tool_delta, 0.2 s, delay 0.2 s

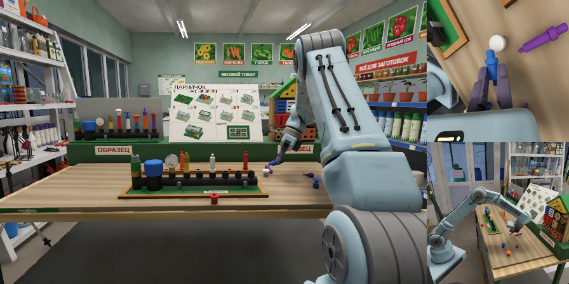R 231 212 783, -49 86 -18, 24 33 91, 13. Base. Camera 288, 0 18 98, 100 0 0

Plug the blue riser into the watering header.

R546446512509466541493 B500500500
